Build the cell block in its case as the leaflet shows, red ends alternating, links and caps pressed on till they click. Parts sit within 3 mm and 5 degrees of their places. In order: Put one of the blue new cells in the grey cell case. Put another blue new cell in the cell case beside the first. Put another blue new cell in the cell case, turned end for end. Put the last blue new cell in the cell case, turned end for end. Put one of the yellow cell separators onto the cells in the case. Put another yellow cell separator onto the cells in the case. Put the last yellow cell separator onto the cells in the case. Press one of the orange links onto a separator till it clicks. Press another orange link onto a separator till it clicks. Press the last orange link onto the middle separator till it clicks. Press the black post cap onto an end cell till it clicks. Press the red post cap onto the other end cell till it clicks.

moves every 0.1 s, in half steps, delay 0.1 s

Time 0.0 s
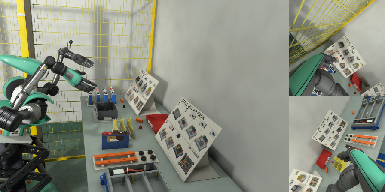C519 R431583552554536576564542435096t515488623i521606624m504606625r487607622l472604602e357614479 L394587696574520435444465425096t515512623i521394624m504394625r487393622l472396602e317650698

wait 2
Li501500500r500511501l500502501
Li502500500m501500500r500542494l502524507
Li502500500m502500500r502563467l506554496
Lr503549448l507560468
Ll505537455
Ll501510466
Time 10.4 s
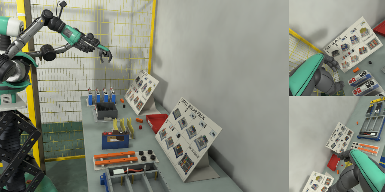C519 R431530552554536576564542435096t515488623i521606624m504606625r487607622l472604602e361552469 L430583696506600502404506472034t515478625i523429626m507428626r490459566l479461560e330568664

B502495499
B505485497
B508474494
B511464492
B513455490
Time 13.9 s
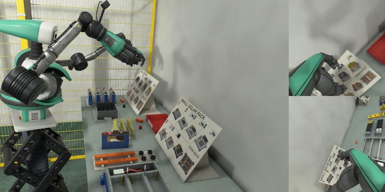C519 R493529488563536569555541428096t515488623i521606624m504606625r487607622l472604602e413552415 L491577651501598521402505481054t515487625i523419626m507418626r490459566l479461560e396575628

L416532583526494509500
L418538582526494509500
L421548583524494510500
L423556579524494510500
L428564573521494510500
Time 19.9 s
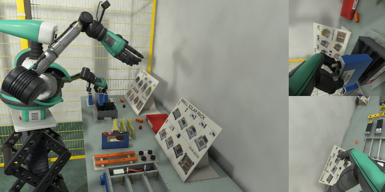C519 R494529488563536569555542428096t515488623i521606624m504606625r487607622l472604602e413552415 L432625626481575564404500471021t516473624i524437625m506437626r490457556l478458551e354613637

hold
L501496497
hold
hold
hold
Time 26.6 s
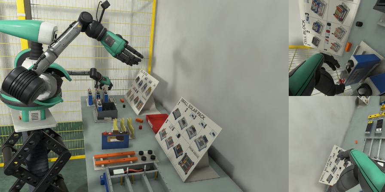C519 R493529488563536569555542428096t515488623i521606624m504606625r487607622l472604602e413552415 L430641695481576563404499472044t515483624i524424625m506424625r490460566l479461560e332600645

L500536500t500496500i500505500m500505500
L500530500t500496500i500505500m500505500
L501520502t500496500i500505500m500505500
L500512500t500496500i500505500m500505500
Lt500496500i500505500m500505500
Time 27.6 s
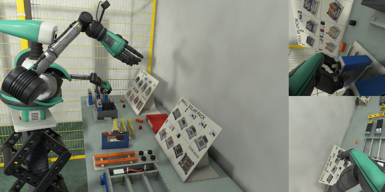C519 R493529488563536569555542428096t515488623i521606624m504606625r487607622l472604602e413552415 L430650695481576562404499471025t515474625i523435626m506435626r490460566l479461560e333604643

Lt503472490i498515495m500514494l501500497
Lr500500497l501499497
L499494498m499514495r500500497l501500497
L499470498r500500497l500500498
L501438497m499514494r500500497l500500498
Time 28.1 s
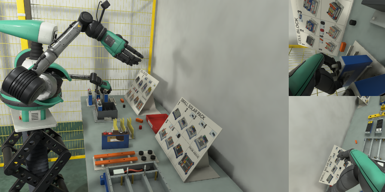C519 R493529488563536569555541428096t515488623i521606624m504606625r487607622l472604602e413552415 L430649695480576562404499471021t516472624i524436625m507436625r490460561l479461555e333604643

L505402487
L510388464t500473490r500499497l500499498
L518408430
L526438403
L531464385r500499499l500499499e538512499
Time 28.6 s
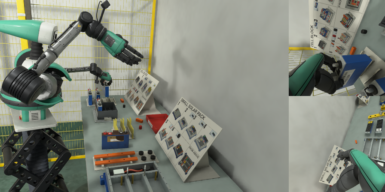C519 R493529489563536569555541428096t515488623i521606624m504606625r487607622l472604602e413552415 L433628685481576562404500471021t517473624i523436625m507437625r490459557l479460552e334599645

L531472382e547516495
L533480381e554526490
L532486379t499473490r499499499l500499499e565530485
L531494378e571532481
L533496381e574530474
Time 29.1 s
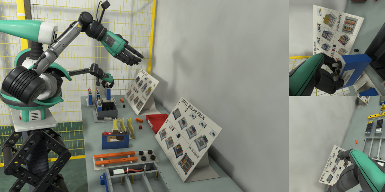C519 R493529489563536569555541428096t515488623i521606624m504606625r487607622l472604602e413552415 L441624655481576562404500471021t517473624i523436625m507437625r490458556l478458551e346605643

L532504387e574528470
L527510397e565524468
L517522428e541522475
L509524463e519516485
L503518486e506510494
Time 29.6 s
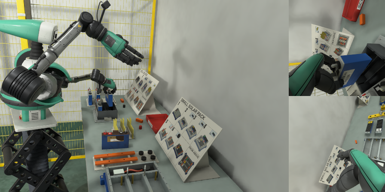C519 R494529488563536569555542428096t515488623i521606624m504606625r487607622l472604602e413552415 L447628631481576563404500471021t517473624i524436625m507437625r490458556l478458551e362612636

Le502502499
L499496498t498473490r500499500
hold
hold
L499498498498502501500
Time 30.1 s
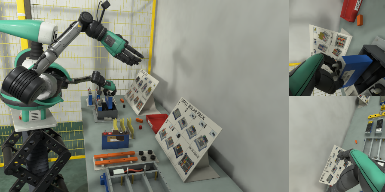C519 R494529488563536569555541428096t515488623i521606624m504606625r487607622l472604602e413552415 L448630630481576563404500471021t516472624i523436625m507436625r490457556l478458551e363613635

L497502499496504501500
L496504501494506502500
L497504499494506502500
L497504499
L499502498
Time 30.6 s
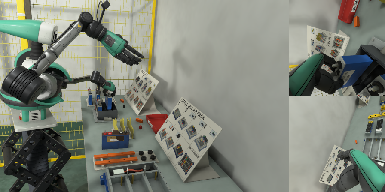C519 R493529489563536569555541428096t515488623i521606624m504606625r487607622l472604602e413552415 L447632630482578560403497475021t516472624i523436625m507436625r490457556l478458551e361613636

L499502498
L500504500
L498502501
L498500501
L498500501
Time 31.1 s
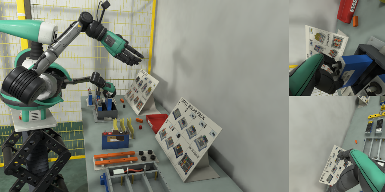C519 R494529488563536569555542428096t515488623i521606624m504606625r487607622l472604602e413552415 L447634630482578560403497475021t516472624i523436625m507436625r490457556l478458551e360613636

L499500498503500501500
L501500497t498473490i499513496
L501500497
hold
L499498498
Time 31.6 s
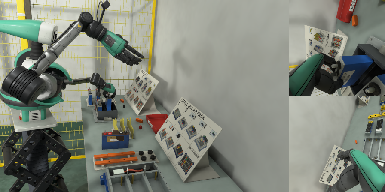C519 R494529488563536569555542428096t515488623i521606624m504606625r487607622l472604602e413552415 L447635631482577561403497475021t515472624i525436625m507436625r490457556l478458551e359614636

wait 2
L499510496504500502500
L500522493507500503500
L501530494
L501528497503500501500
L499528498
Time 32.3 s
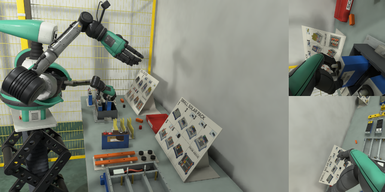C519 R494529488563536569555542428096t515488623i521606624m504606625r487607622l472604602e413552415 L447640630481575563403497475021t515472624i525436625m507436625r490457556l478458551e360615634

L499526498
L498528497
L499518498
L499506498
hold
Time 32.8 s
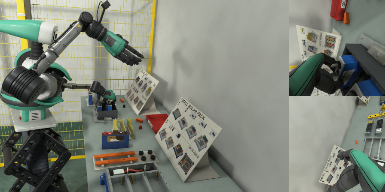C519 R494529489563536569555541428096t515488623i521606624m504606625r487607622l472604602e413552415 L447647630481575563403497474021t516472624i525436625m507436625r490457556l478458551e358617633

hold
Lt500474490
L499502498t499480494i498510497m499510496
L499500498t500493498i499503499m500504499
L499498498t500501500i500499500m500499500
L500494500t500501500i501499500m500499500
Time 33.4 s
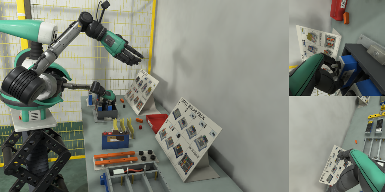C519 R493529488563536569555542428096t515488623i521606624m504606625r487607622l472604602e413552415 L447647630481575564403497474023t516473624i524435626m507436626r490457556l478458551e358618633

L500486500t500501500i500498500m500498500
L500462500t500502500i500498500m500498500
L498436504t500505500i500495500m500494500r500501501l500501501
L490418517495500496500t499504500i500496500r500503503l501503503e498470523
L480416538489500495500t499502500i499497500r500502506l501502506
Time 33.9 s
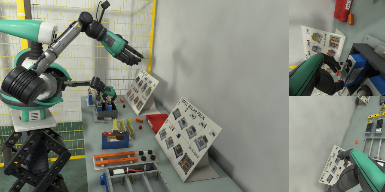C519 R493529488563536569555542428096t515488623i521606624m504606625r487607622l472604602e413552415 L447637630481575563403497475032t516478624i525430626m507430626r490458557l478458551e359616634

L463438571478500493500r500501504l500501504
L449466600469498490500t500499500r500500503l500500502
L439486614467498486500r500500502l500500502
L439492614466500485500r500500502
L441496612466500485500r500500502
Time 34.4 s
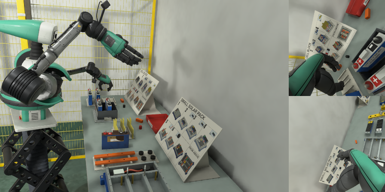C519 R493529488563536569555542428096t515488623i521606624m504606625r487607622l472604602e413552415 L436627652489589544403500475035t515478624i524429626m507428626r490460563l478460557e341606643

L441500612466498485500r500500502l501500502e402430506
L441506612467498486500r500500502e419430502
L443510611467498486500r500500502
L445518605467498486500
L452524593471498486500
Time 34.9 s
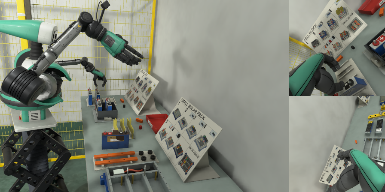C519 R493529488563536569555542428096t515488623i521606624m504606625r487607622l472604602e413552415 L420629680500599514404504473034t515478624i524429626m507428626r490460566l479460559e317590644

L468536563482498491500
L484538530491500497500
L496526508497500499500
hold
hold
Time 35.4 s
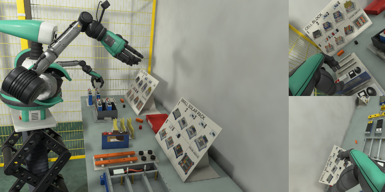C519 R493529488563536569555542428096t515488623i521606624m504606625r487607622l472604602e413552415 L415636691506600501404506471034t515478624i524429626m507428626r490460566l479460559e316590643

hold
L500512500t500498500i500504499m500504499
L499524503t500495500i500506499m500506499
L499530503500502500500i500505500
L500528500t500496500i500503500m500505500
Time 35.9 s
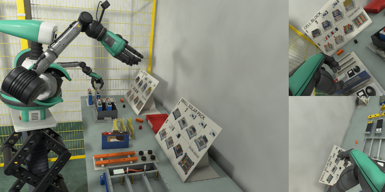C519 R493529488563536569555542428096t515488623i521606624m504606625r487607622l472604602e413552415 L415640691506600502404506472027t515475624i524433625m507433625r490460566l479460559e316591643

L501522497t500496500i500504500m500504500
L500514500t500496500i500504500m500504500
Lt500496500i500504500m500505500
L500500500t500496500i500504500
Lt500496500i500504500m500505500
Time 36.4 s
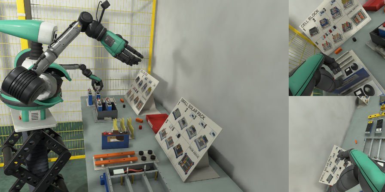C519 R493529488563536569555542428096t515488623i521606624m504606625r487607622l472604602e413552415 L415644691506600502404506472015t515469624i524439625m507440625r490460566l479460559e316593643

Lt500496500i500504500m500505500
Lt500496500i500504500m499500500
Lt500499500i500501500m499501500
Lt500490496i499504498m499505497r500500499l500500499
Lt501481493i498508496m500510495r500500497l500500497
Lt502476490i498511495m499512494
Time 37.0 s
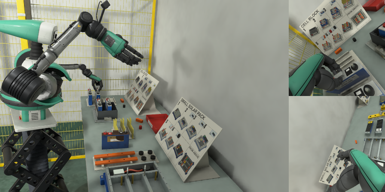C519 R493529488563536569555542428096t515488623i521606624m504606625r487607622l472604602e413552415 L415644691506600502404506472008t515465624i524442625m506442625r490460565l479460559e316593643

Lt502478491i498511496r500500497
L500480500r500500497l501499498
L500448500l501499498
L502408496500506500500r500500497l501499498
L505376487500518500500l500500498
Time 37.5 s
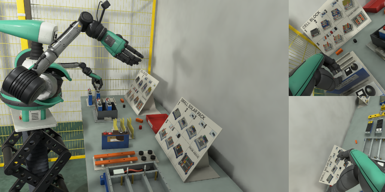C519 R494529489563536569555541428096t515488623i521606624m504606625r487607622l472604602e413552415 L415638692506600501404506473007t515464624i524443625m505443625r490460561l479459555e316591643

L509380474500534500500r500499497l500500498
L513410462500550500500
L516442456500560500500r500499498l500499498
L516456456500564500500
L516464456500564500500
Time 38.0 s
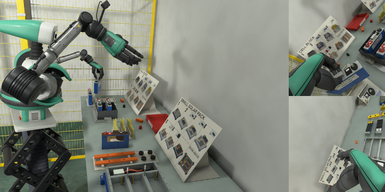C519 R493529488563536569555541428096t515488623i521606624m504606625r487607622l472604602e413552415 L418616683506600500401506512007t515464624i524443625m505443625r490459557l479459552e322591646

L517470454499566498500r499499499
L518474452499566498500
L518476452500564500500
L519480453501564502500r500498499
L519482453500564500500
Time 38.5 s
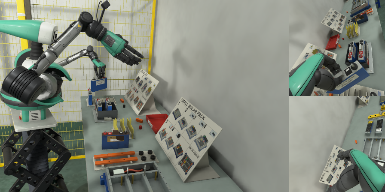C519 R493529489563536569555541428096t515488623i521606624m504606625r487607622l472604602e413552415 L422610672505600496424506565007t515464624i524443625m505443625r490458556l478458551e339594648

L519484453498564501500e563480501
L517484454498564501500e556468501
L517484454500564500500e555466499
L518486452500564500500e545456499
L518490452500564500500e540440502
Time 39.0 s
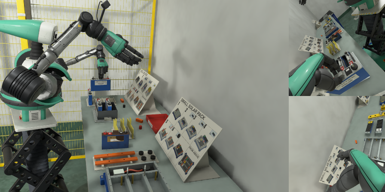C519 R493529489563536569555541428096t515488623i521606624m504606625r487607622l472604602e413552415 L427607660502600493474507596007t515464624i524443625m505443625r490457556l478458551e355589648

L516488453500564500500e534422501
L517490454500562500500e538412496
L517490454500562500500e542410486
L517492454500562500500e548414477
Re502502499 L516492453500564500500e554416469
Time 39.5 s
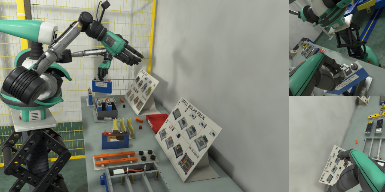C519 R493529489563536569555541428096t515488623i521606624m504606625r487607622l472604602e414552415 L432606648498600493532507595007t515464624i524443625m505443625r490457556l478458551e366569647

L515494454500564500500e558422461
Re496496501 L516494456500564500500e556430455
L516496456500564500500e551442451
L515498454500564500500e550454452
L516506456500562500500e543470456
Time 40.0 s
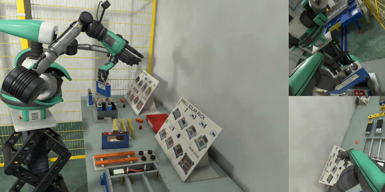C519 R494529488563536569555541428096t515488623i521606624m504606625r487607622l472604602e413552415 L436606636495600495579507561007t515464624i524443625m505443625r490457556l478458551e380550637

L517512457500558500500e537486465
L512524468500544500500e524502482
L503538483500522500500t501478491i498512495e513522501
L498534497e507528510
L498516501
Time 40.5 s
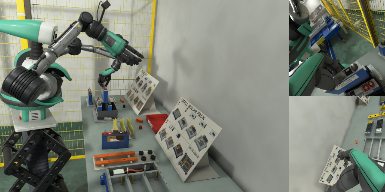C519 R494529488563536569555542428096t515488623i521606624m504606625r487607622l472604602e413552415 L439614628493600497596508528007t515465624i524443625m505443625r490457556l478458551e388549630

hold
hold
hold
L499494498
L498496501
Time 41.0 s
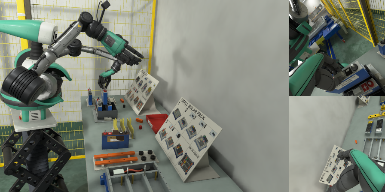C519 R494529488563536569555542428096t515488623i521606624m504606625r487607622l472604602e414552415 L439615628493600497596508528007t515465624i524443625m505443625r490457556l478458551e388551631

L497504502499500498500
L495512503496500498500
L495518503496500498500
L497522502
L498524501499500498500
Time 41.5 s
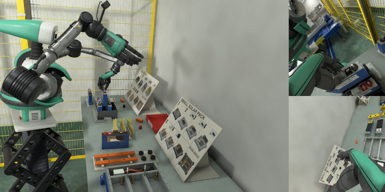C519 R494529488563536569555541428096t515488623i521606624m504606625r487607622l472604602e414552415 L438619629494600495596507528007t515465624i524443625m505443625r490457556l478458551e387553632

L500524500
L499512498
L499500498
hold
hold
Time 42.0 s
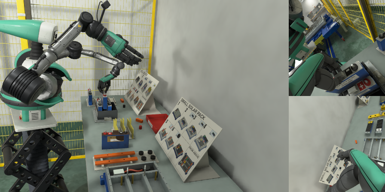C519 R494529489563536569555541428096t515488623i521606624m504606625r487607622l472604602e414552415 L438624629495600495596507528007t515465624i524443625m505443625r490457556l478458551e387556633

L500496500497500499500
L500500500496498501500
L498502501496498501500e502500499
L498502501e503498498
L499502498
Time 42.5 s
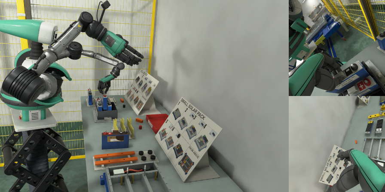C519 R494529489563536569555541428096t515488623i521606624m504606625r487607622l472604602e413552415 L438626630494600492595508529007t515465624i524443625m505443625r490457556l478458551e388556633

L501502497
L500498500
L498500504
hold
L498500501
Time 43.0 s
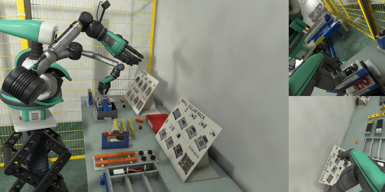C519 R494529488563536569555542428096t515488623i521606624m504606625r487607622l472604602e414552415 L438628630494600492595508529007t515465624i524443625m505443625r490457556l478458551e388557633

L499500498501500502500
L499500496
L499498498503500501500
L499496498i497512495m501512494
hold
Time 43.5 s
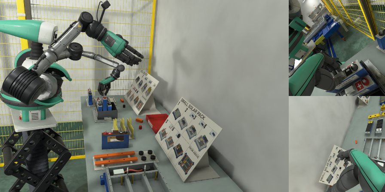C519 R494529488563536569555542428096t515488623i521606624m504606625r487607622l472604602e414552415 L438629630494600493595508529007t515465624i524443625m505443625r490457556l478458551e389558633

hold
Lm498510495
L499500498
L501512494504500499500
L503522493506502501500
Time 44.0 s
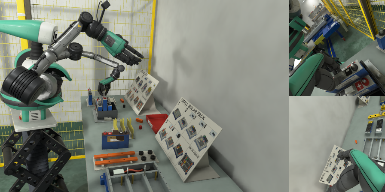C519 R494529488563536569555542428096t515488623i521606624m504606625r487607622l472604602e414552415 L438630630494600494595508529007t514465624i523443625m506443625r490457556l478458551e389558633

L501524494
L501524497e502524503
L499524498502500499500
L500522500
L500516500
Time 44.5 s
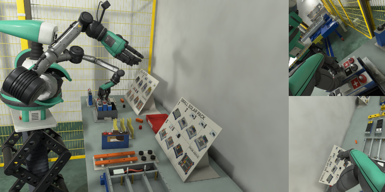C519 R494529488563536569555542428096t515488623i521606624m504606625r487607622l472604602e414552415 L439638629493600496596508528007t514465624i523443625m506443625r490457556l478458551e390563632

L499508498
hold
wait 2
L499498498t501489497i499506498m500506498
L499496498t500499500i500501500m500501500
L500492500t500501500i500499500m500499500
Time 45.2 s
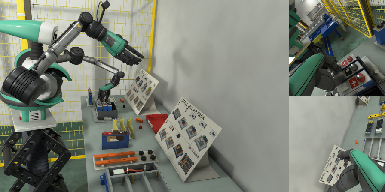C519 R494529488563536569555542428096t515488623i521606624m504606625r487607622l472604602e414552415 L439640629493600496596507528007t514465624i523443625m506443625r490457556l478458551e390565632

L498486501500498500500i500498500m500498500
L492466503500490500500t500501499i500498499m500498499
L485452506500480500500t500502500i500497500m500497500
L470456513500462500500t500508500i500491500m500491500r500502504l500501501e457472529
L457472519500446500500t501510500i500489501m500489500l501502505e442480539
